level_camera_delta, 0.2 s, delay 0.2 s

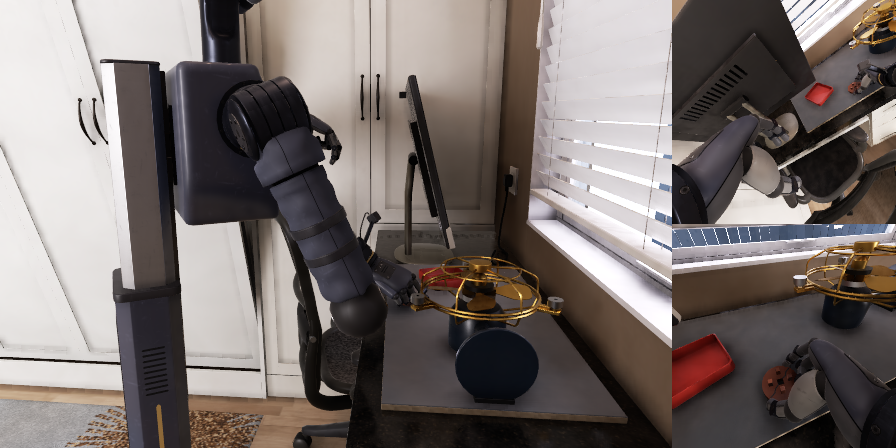R 170 428 1054, 43 79 44, 71 0 -71, 35, tips 16 12 124, 16 81 125, 6 44 64, -9 41 57, -21 41 52. L -49 131 1357, 0 100 0, -100 0 8, 56, tips 15 -11 125, 24 -82 125, 6 -82 125, -10 -40 66, -22 -39 59. Base. Camera 454, 0 23 97, 100 2 0

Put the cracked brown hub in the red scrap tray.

R500477500500500500486t501518497i502482497m500501498r499502499l500501498 L500500500500500500501t500500500i500500500m500500500r500500500l500500500 B500500500
